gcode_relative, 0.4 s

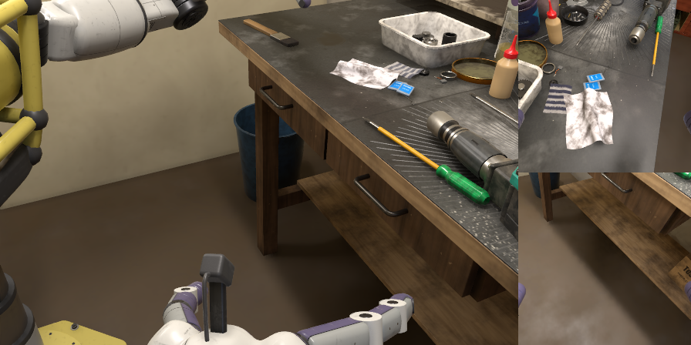R 721 -315 164, 23 83 -51, 97 -13 21, 202, tips 29 -117 235, 29 116 235, -29 116 235, -29 -116 235. L 762 430 342, 61 -58 -54, -64 -77 10, 202, tips 29 117 235, 29 -117 234, -29 -117 234, -29 117 234. Camera 746 -675 619, -13 81 -57, 99 15 -1

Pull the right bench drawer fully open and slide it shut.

T1 G91 G1 X0.0 Y0.2 Z-0.4
T2 G91 G1 X0.0 Y0.1 Z31.2
